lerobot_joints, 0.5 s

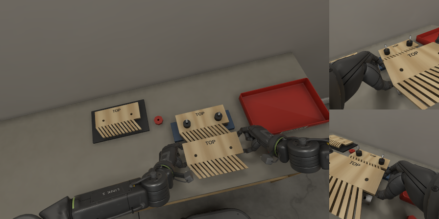R joints 106 60 -123 140 35 -48 113, 424 -105 101, 1 46 -89, 100 0 1, 27, tips 11 11 105, 13 66 106, 5 37 62, -8 34 56, -18 33 51. L joints 99 59 -115 141 35 -54 114, 419 97 101, 2 -46 -89, -100 -4 -1, 27, tips 11 -12 104, 13 -66 105, 5 -36 62, -8 -34 56, -18 -33 50. Torso joints 672. Base. Camera 253 107 814, 44 3 -90, -17 -98 -11
{"right_j1.pos": 106.3, "right_j2.pos": 59.6, "right_j3.pos": -122.7, "right_j4.pos": 139.6, "right_j5.pos": 35.4, "right_j6.pos": -47.7, "right_j7.pos": 113.0, "right_grip.pos": 34, "right_thumb_x.pos": 10.9, "right_thumb_y.pos": 11.5, "right_thumb_z.pos": 104.7, "right_index_x.pos": 12.8, "right_index_y.pos": 66.1, "right_index_z.pos": 105.5, "right_middle_x.pos": 5.3, "right_middle_y.pos": 36.5, "right_middle_z.pos": 62.4, "right_ring_x.pos": -8.2, "right_ring_y.pos": 34.1, "right_ring_z.pos": 55.5, "right_little_x.pos": -18.2, "right_little_y.pos": 33.2, "right_little_z.pos": 50.5, "left_j1.pos": 99.1, "left_j2.pos": 58.9, "left_j3.pos": -114.8, "left_j4.pos": 141.0, "left_j5.pos": 34.8, "left_j6.pos": -54.5, "left_j7.pos": 114.3, "left_grip.pos": 34, "left_thumb_x.pos": 11.1, "left_thumb_y.pos": -11.7, "left_thumb_z.pos": 104.4, "left_index_x.pos": 12.8, "left_index_y.pos": -66.4, "left_index_z.pos": 105.2, "left_middle_x.pos": 5.4, "left_middle_y.pos": -36.4, "left_middle_z.pos": 62.2, "left_ring_x.pos": -8.4, "left_ring_y.pos": -33.6, "left_ring_z.pos": 55.7, "left_little_x.pos": -18.1, "left_little_y.pos": -32.9, "left_little_z.pos": 49.9, "t1.pos": 672.4, "forward.pos": 0.0, "left.pos": 0.0, "turn_left.pos": 0.0}

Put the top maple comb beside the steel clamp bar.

{"right_j1.pos": 90.4, "right_j2.pos": 56.3, "right_j3.pos": -124.2, "right_j4.pos": 135.0, "right_j5.pos": 14.7, "right_j6.pos": -47.2, "right_j7.pos": 122.8, "right_grip.pos": 32, "right_thumb_x.pos": 25.9, "right_thumb_y.pos": 12.6, "right_thumb_z.pos": 103.8, "right_index_x.pos": 15.4, "right_index_y.pos": 65.2, "right_index_z.pos": 105.8, "right_middle_x.pos": 5.3, "right_middle_y.pos": 36.5, "right_middle_z.pos": 61.8, "right_ring_x.pos": -8.2, "right_ring_y.pos": 34.2, "right_ring_z.pos": 55.5, "right_little_x.pos": -18.1, "right_little_y.pos": 33.2, "right_little_z.pos": 50.6, "left_j1.pos": 85.1, "left_j2.pos": 55.4, "left_j3.pos": -118.6, "left_j4.pos": 136.1, "left_j5.pos": 15.2, "left_j6.pos": -52.6, "left_j7.pos": 122.2, "left_grip.pos": 34, "left_thumb_x.pos": 25.2, "left_thumb_y.pos": -11.7, "left_thumb_z.pos": 104.4, "left_index_x.pos": 15.5, "left_index_y.pos": -66.9, "left_index_z.pos": 105.4, "left_middle_x.pos": 5.4, "left_middle_y.pos": -36.4, "left_middle_z.pos": 62.3, "left_ring_x.pos": -8.4, "left_ring_y.pos": -33.6, "left_ring_z.pos": 55.7, "left_little_x.pos": -17.4, "left_little_y.pos": -32.9, "left_little_z.pos": 49.5, "t1.pos": 672.9, "forward.pos": 0.0, "left.pos": -0.1, "turn_left.pos": 0.0}
